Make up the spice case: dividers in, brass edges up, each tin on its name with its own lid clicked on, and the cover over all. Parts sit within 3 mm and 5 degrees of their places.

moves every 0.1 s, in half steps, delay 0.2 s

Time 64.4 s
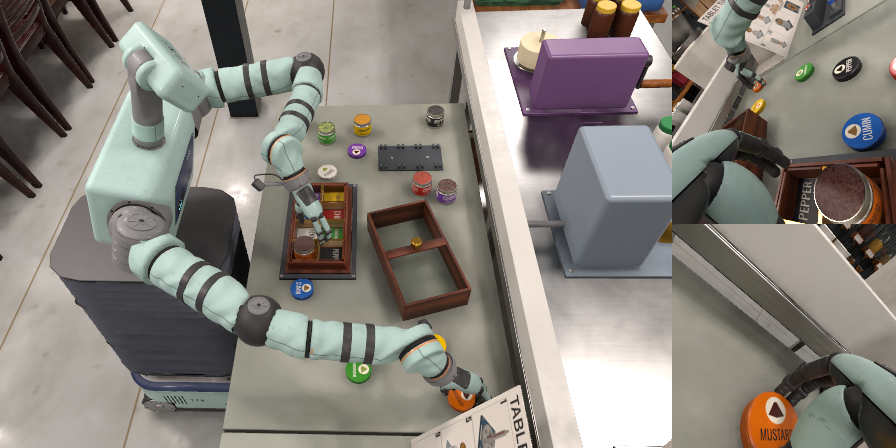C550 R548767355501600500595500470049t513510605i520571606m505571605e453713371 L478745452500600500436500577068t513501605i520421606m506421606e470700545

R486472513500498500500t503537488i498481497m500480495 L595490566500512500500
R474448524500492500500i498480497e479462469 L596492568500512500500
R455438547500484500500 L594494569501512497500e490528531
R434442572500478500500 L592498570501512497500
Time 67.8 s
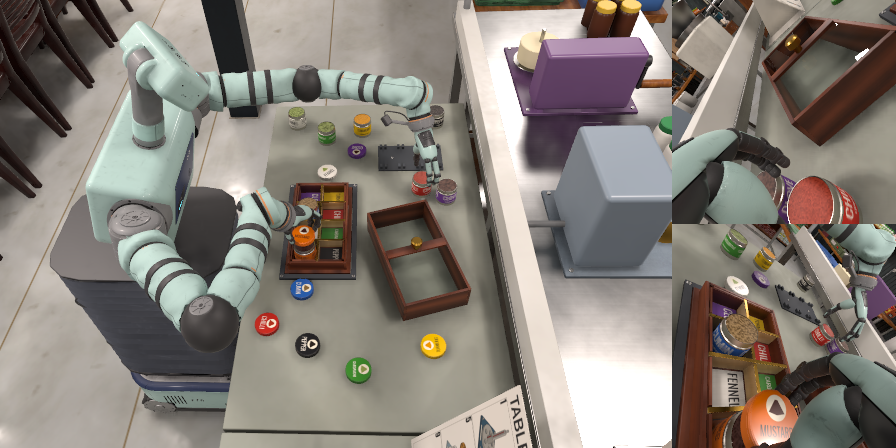C550 R467747446500600500574500568046t514512605i521570605m505571605e437692357 L544752498500600500461500592067t513500605i520421606m506421606e469714547

R497518499
R496514501
R497514503
R499514503
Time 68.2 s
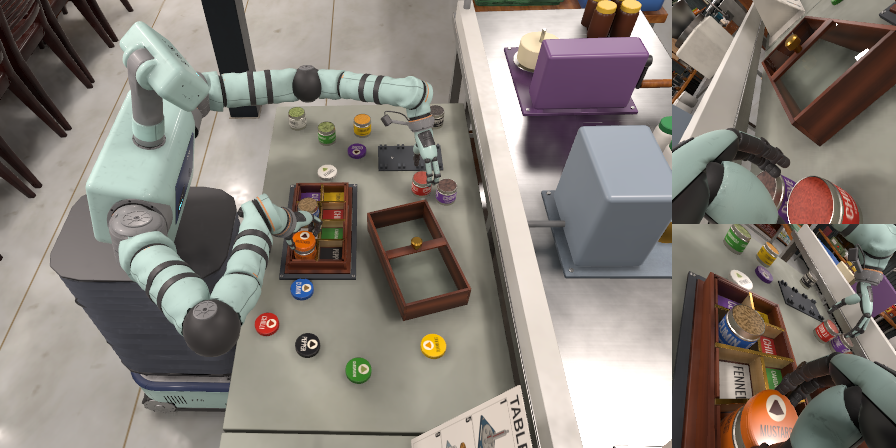C550 R467751445500600500574500568046t514512605i521570605m505571605e438695357 L544752498500600500461500592067t513500605i520421606m506421606e469714547

R498514501
R497518499
R497522499
R497520499t502537488i498482498
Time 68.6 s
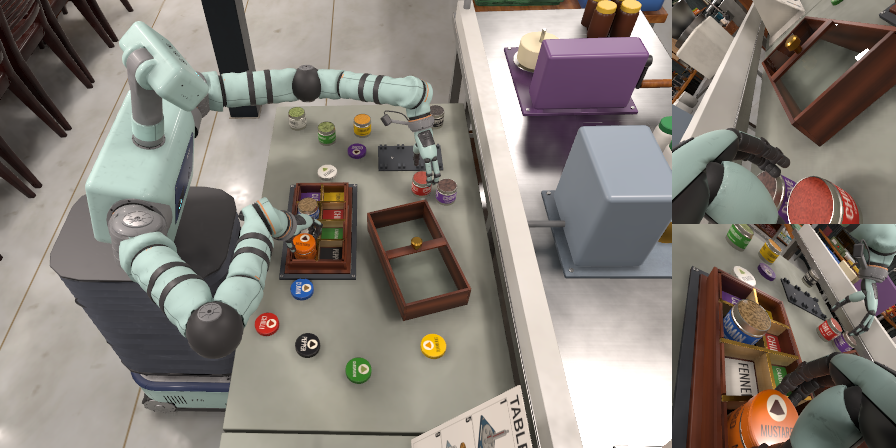C550 R467754445501600501573499568046t514511605i521570605m505570605e439697357 L544752499500600500461500592067t513500605i520421606m506421606e469714547

hold
R497504499
R497494499
R498486501
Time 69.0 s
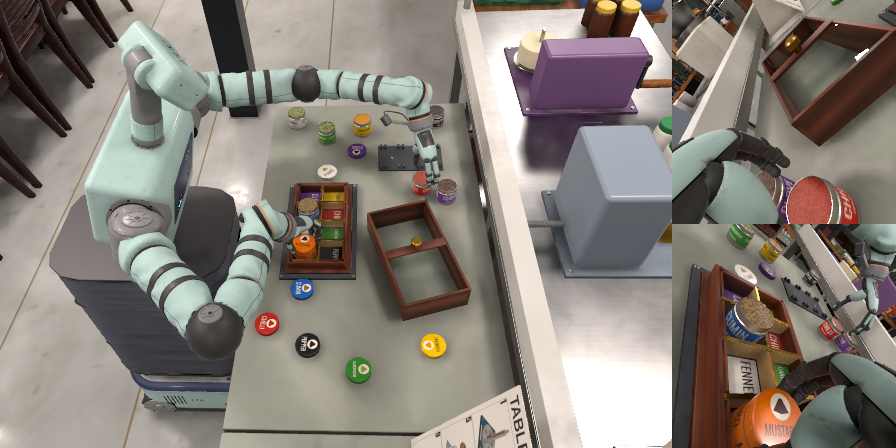C550 R467755445501600501573499568046t513511604i521569605m505570604e439697357 L544752499500600500461500592067t513500605i520421606m506421606e469714547

R498478501
R496480499 L494494500500502500500
hold
L496496501500500500500
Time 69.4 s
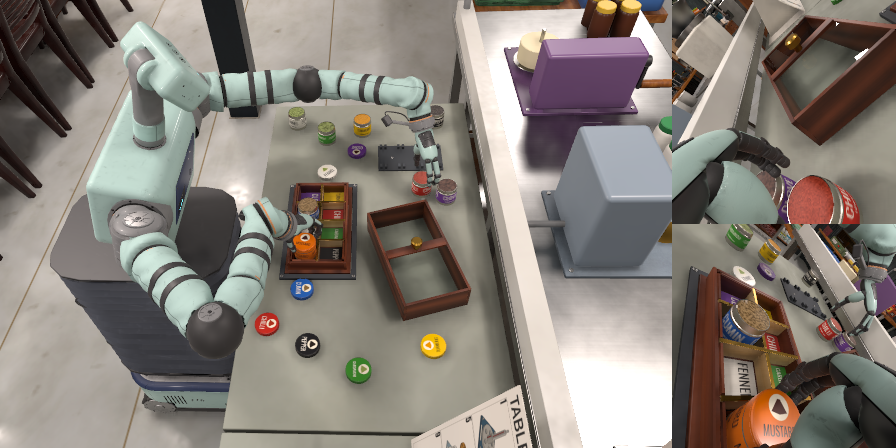C550 R467752445500600500574500568046t513511604i521569605m505570605e438695357 L544753498500600500461500592067t513500605i520421606m506421606e469714547

hold
hold
hold
R498496501
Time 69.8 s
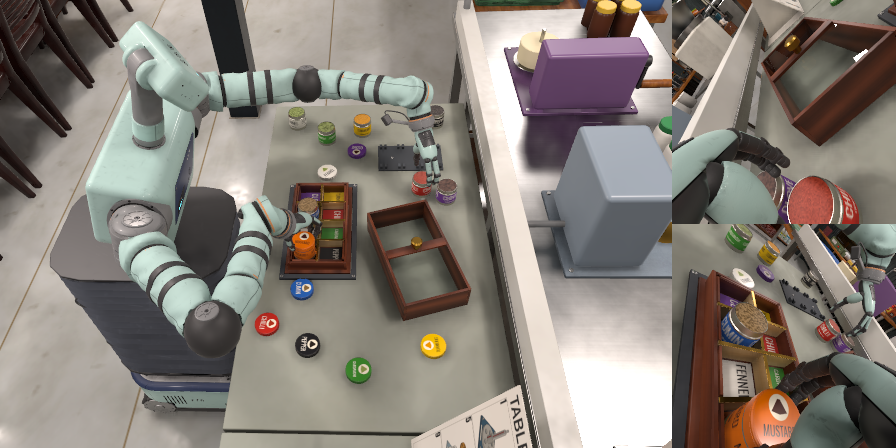C550 R467752445500600500574500568046t513511604i521569605m505570605e438695357 L544752499500600500462500592067t513500605i520421606m506421606e469714546

R499496498
hold
R499498498
hold
hold
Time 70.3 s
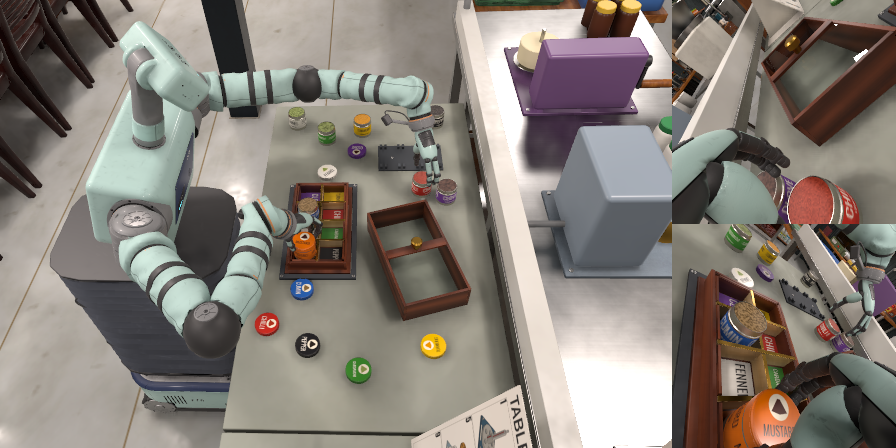C550 R467752445500600500574500568046t513511604i521569605m505570605e437695356 L544752499500600500462500592067t513500605i520421606m506421606e469714547

R495508504t501523495i498489499m500488498 L492512501t500496500i500502500m500504500
R495516504t500504500i500498500m500498500 L490526501i500503500
R497512503t500499500i500501500m500501500 L492530501t500496500m500505500
Rt500499500i500502500m500501500 L496524499t500496500i500503500m500505500
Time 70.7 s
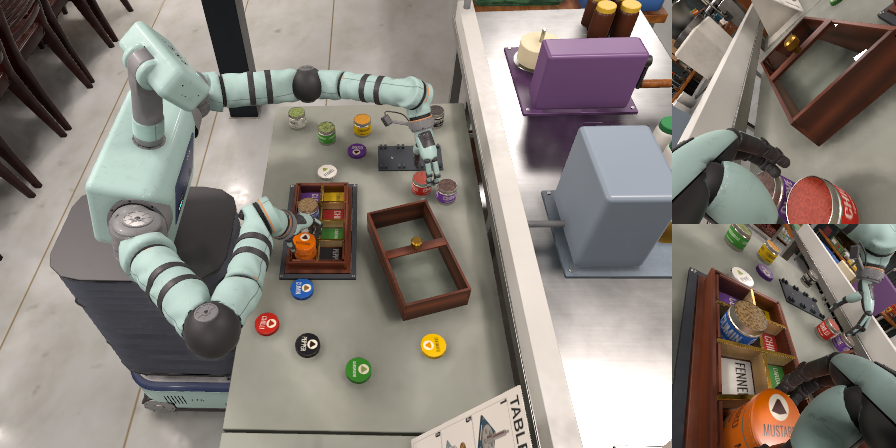C550 R467753445500600500573500568047t513511604i521570605m504571605e438696357 L543755498500600500462500592064t513499605i520422606m506423606e469716548

Rt500499500i500502500m500502500 L496514501t500496500i500503500m500505500
R498496501t500499500i500503500m500503500 Lt500496500m500505500
R498480501t500492499i500507500m500508500 Lt500496500i500503500m500505500
R496464499t500487499i499511500m501512500 Lt500496500m500505500
